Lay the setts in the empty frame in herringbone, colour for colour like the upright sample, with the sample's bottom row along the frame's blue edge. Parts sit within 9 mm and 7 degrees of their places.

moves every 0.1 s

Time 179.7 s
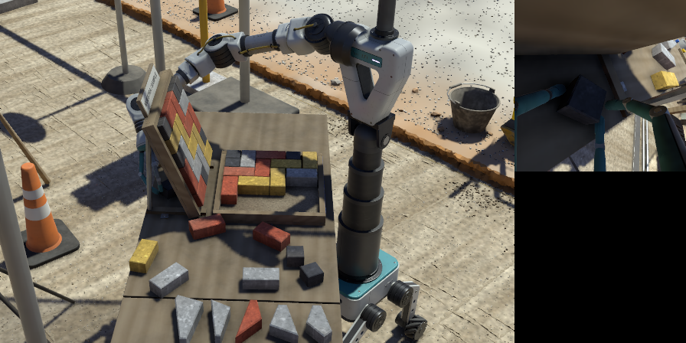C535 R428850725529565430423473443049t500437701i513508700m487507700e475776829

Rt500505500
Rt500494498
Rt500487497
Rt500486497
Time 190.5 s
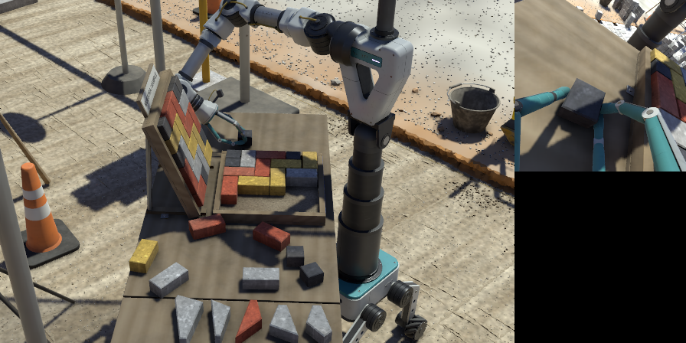C535 R493850799577563489491493401032t500442701i503500697m494500698e488751860

R501504500500500501500
hold
hold
hold
Rt500489498i511507502m491505500
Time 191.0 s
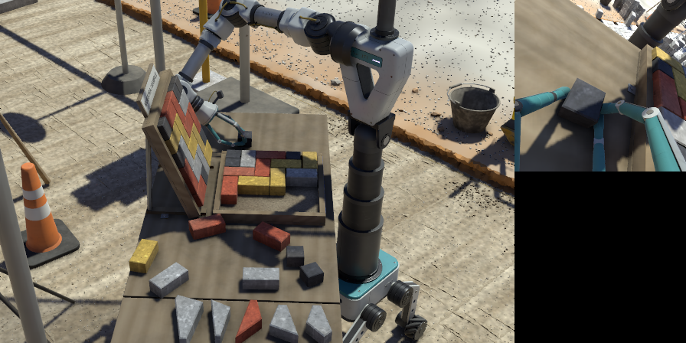C535 R493851798577563489491493401031t500443701i503500697m494500698e488751859

Rt500488497m492504499
Rt500488497i512507502m493504498
R502499500t500496499i508505501m494505500
Rt500503501i501501500m498503502
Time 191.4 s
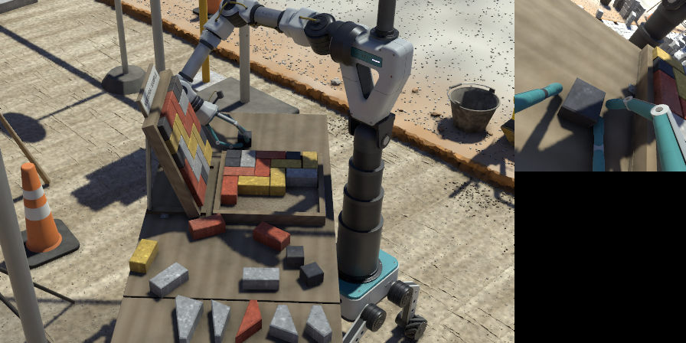C535 R493851799577563489491493401056t500430698i516508699m486505696e488751860

Rt500505501i498500500m500502503
Ri496499500
Rm502500501
hold
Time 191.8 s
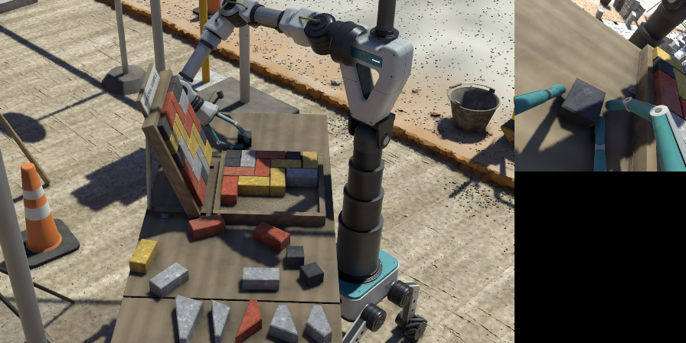C535 R493851799577563489491493401051t500435699i513508699m487507699e488751860

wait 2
R501493500499499501500
R500487500498497501500
R499481500496496502500
R499478500496496502500
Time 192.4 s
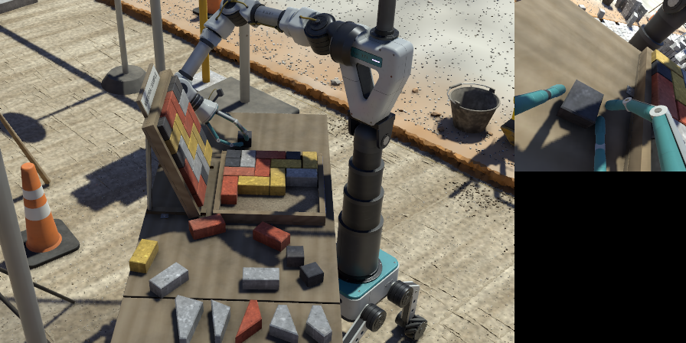C535 R493848799576564489494491401051t500435699i513508699m487507699e488750860

R499473501495496503500
R498467501494495505500
R496456503493492509500
R493449505492490514500e524485524
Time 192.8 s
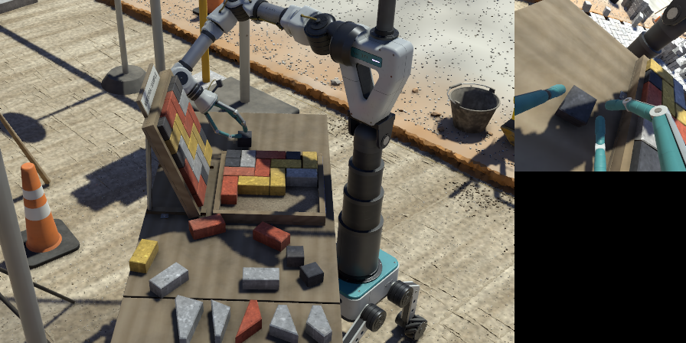C535 R491839799573567489500484401051t500435699i513508699m487507699e492746865

R490455508493489520500
R489469511496489526500
R488488512499490530500
R489502512501491532500
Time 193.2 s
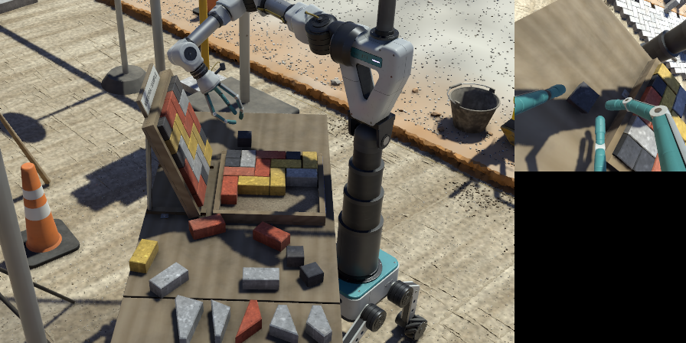C535 R486829802554584493517481403051t500435699i513508699m487507699e502741873

R494508510502492533500e533490522
R500509509502492532500
R507505506502491532500
R512502505501489529500
